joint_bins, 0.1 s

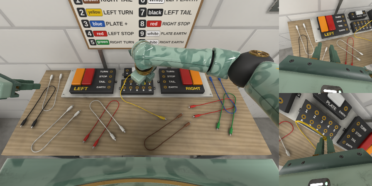R joints 75 13 -90 88 89 -100 60, 482 -20 125, 23 -3 -97, 71 -67 19, 11. L joints 87 101 -100 126 90 -44 14, 389 403 222, 56 -25 -79, -42 -91 -1, 26. Torso joints 430. Base. Head 0 57. Camera 107 0 604, 54 0 -84, 0 -100 0

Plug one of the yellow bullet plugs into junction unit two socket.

125 128 131 128 115 139 131 0 128 128 128 128 128 128 128 60 128 128 128 128 128 128
